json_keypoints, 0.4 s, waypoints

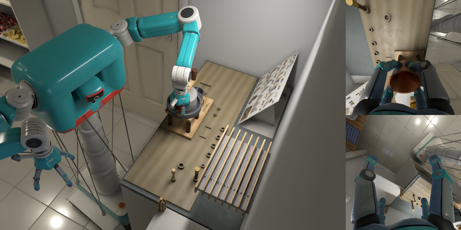R 328 -360 372, -1 0 -100, 0 100 0, 126, tips 0 -73 123, 72 0 123, 0 72 123, -72 0 123. L 432 201 249, 1 0 -100, -57 -82 0, 11, tips 0 14 122, 12 0 122, 0 -11 122, -13 0 122. Base. Camera 952 -543 1279, -39 52 -76, 79 61 1
{"right": {"points": [328.5, -360.5, 492.0, 328.0, -433.3, 371.9, 327.8, -287.2, 372.2], "thumb": [0.0, -72.6, 123.2], "index": [72.4, 0.0, 123.3], "middle": [0.0, 72.4, 123.3], "ring": [-72.4, 0.0, 123.3]}, "left": {"points": [430.7, 201.6, 368.6, 422.9, 188.5, 248.6, 440.8, 214.2, 248.7], "thumb": [0.0, 14.1, 121.8], "index": [11.9, 0.0, 121.6], "middle": [0.0, -10.6, 121.8], "ring": [-12.7, 0.0, 121.8]}, "base": [0.0, 0.0, 0.000]}

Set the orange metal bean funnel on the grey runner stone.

{"right": {"points": [328.3, -360.4, 492.1, 327.9, -433.3, 372.0, 327.7, -287.2, 372.3]}, "left": {"points": [361.5, 280.8, 423.1, 356.0, 272.6, 303.1, 367.5, 289.0, 303.1], "thumb": [0.0, -0.1, 113.9], "index": [-8.0, 0.0, 109.6], "middle": [0.0, 9.9, 108.3], "ring": [7.5, 0.0, 108.2]}}
